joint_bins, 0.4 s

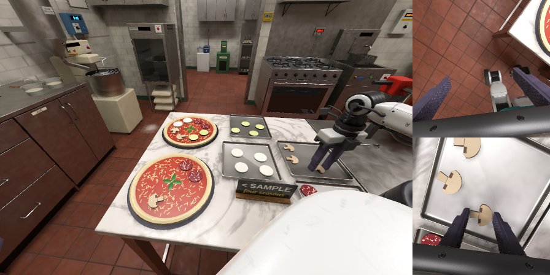R joints 97 124 -95 106 -93 92 11, 171 -621 20, 0 0 -100, -49 -87 0, 49. L joints 136 49 -111 114 123 -93 60, 369 213 211, 0 0 -100, 0 -100 0, 128. Torso joints 367. Base. Head -37 38. Camera 139 -53 449, 63 -48 -61, -61 -80 0

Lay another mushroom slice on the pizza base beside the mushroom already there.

127 128 126 128 128 126 128 86 128 128 128 128 128 128 128 255 128 128 128 128 128 128
